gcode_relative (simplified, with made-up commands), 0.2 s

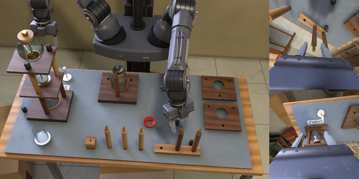R 316 -399 238, 26 0 -96, 0 100 0, 72. L 683 215 202, 29 17 -94, -50 86 0, 48. Base. Camera 1317 86 1280, -60 -5 -80, -7 100 0

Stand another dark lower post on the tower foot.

T2 G91 G1 X7.8 Y4.8 Z-25.4 A0.1 B-0.2 C0.0 S47.9
